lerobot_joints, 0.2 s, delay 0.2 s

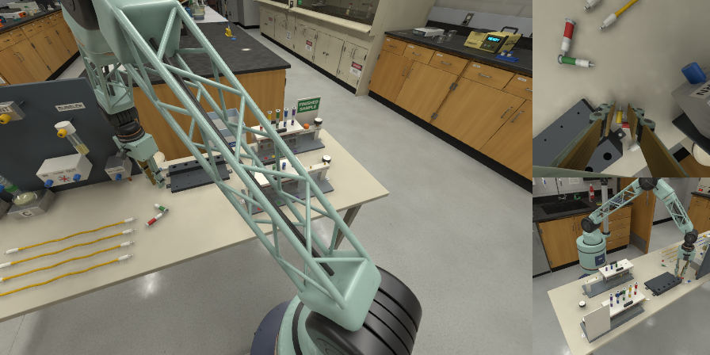R joints -19 48 90 0 42 76, 839 286 25, 0 0 -100, 84 55 0, 30. Torso joints 11. Base. Camera 50 170 682, 61 -35 -71, -50 -87 0
{"j1.pos": -19.4, "j2.pos": 47.7, "j3.pos": 90.4, "j4.pos": 0.2, "j5.pos": 41.9, "j6.pos": 76.1, "grip.pos": 17, "t1.pos": 10.7, "forward.pos": 0.0, "left.pos": 0.0, "turn_left.pos": 0.0}

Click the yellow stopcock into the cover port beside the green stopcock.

{"j1.pos": -19.4, "j2.pos": 47.7, "j3.pos": 90.4, "j4.pos": 0.1, "j5.pos": 41.9, "j6.pos": 76.1, "grip.pos": 7, "t1.pos": 10.8, "forward.pos": 0.0, "left.pos": 0.2, "turn_left.pos": 0.0}
